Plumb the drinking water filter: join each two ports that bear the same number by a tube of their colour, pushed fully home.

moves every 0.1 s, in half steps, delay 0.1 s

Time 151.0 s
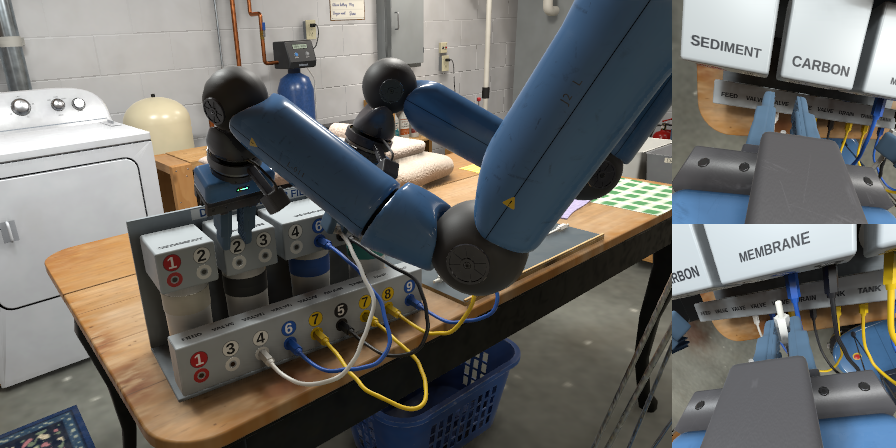C519 R495571449459591507581532549014e592551447 L456565439479591537585498552021e528548386

R501502499499500501500 L473504543488500495500
L486506522494500497500
L496504507
hold
hold
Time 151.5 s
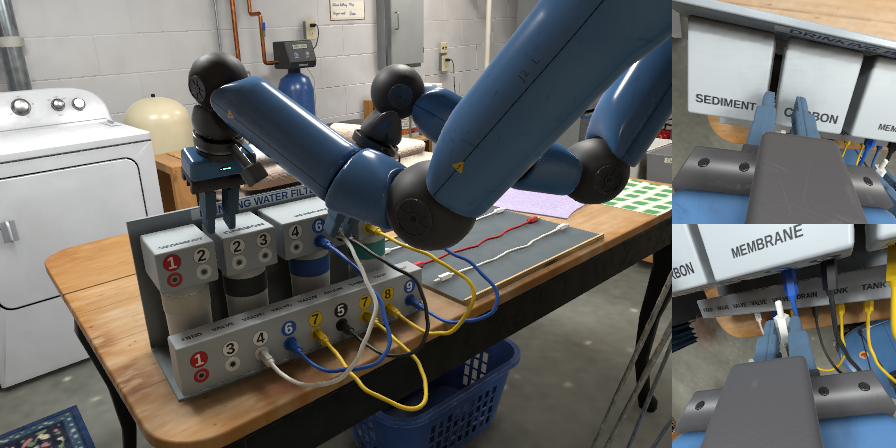C519 R495571449458591505580534549014e593551447 L450565448482594530585500552021e523543391

hold
R486510498496498496500
R473524494490496494500
R458534490485492492500
R453538487484492491500
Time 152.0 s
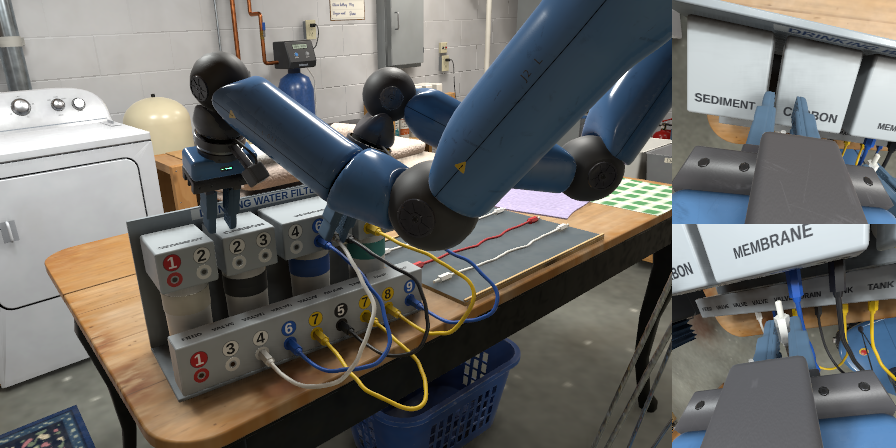C519 R491575448461592500581534549014e588549449 L451565448482594530585500552021e523543391

R465530491487494494500
R481516497493496496500
R489506503
R489498512
R490498518
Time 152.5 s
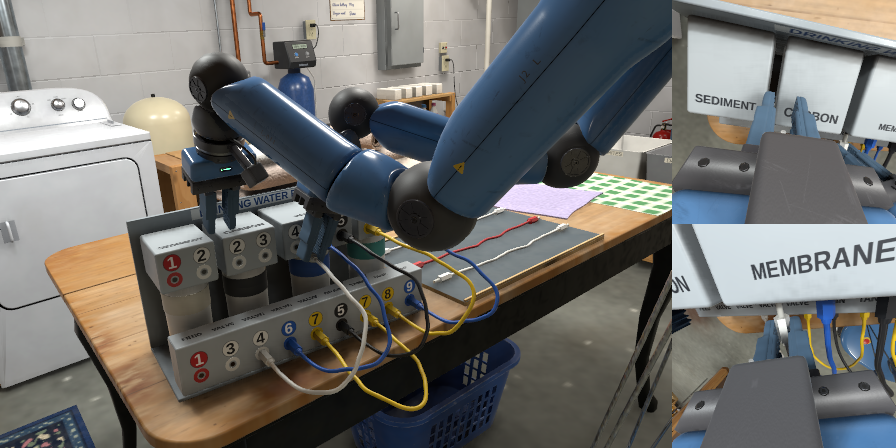C519 R484580447466594491580534549014e582545450 L450565448482594530585500552021e523543391

R490500520
R488500519
R487498521501502501500
hold
R493500510
